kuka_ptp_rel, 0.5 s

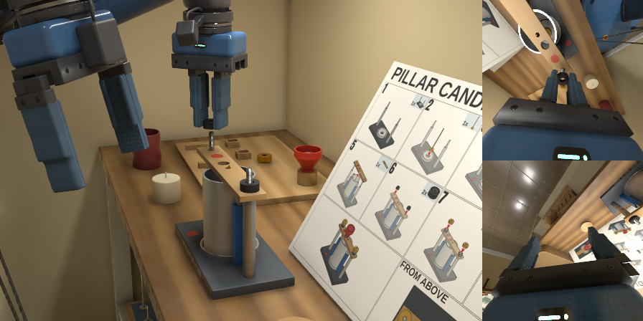R joints 23 -14 139 0 -110 7, 342 -326 1082, 23 -10 -97, 49 87 3, 94. L joints -30 16 95 0 -111 86, 468 -8 1030, 0 0 -100, -83 56 0, 21. Torso joints 845. Base. Camera 395 -861 1254, 13 94 -32, 99 -14 0

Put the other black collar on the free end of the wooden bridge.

L: PTP_REL {A1 -0.03, A2 -1.00, A3 -4.04, A4 0.00, A5 5.04, A6 0.04}
L: GRIP(0.0)
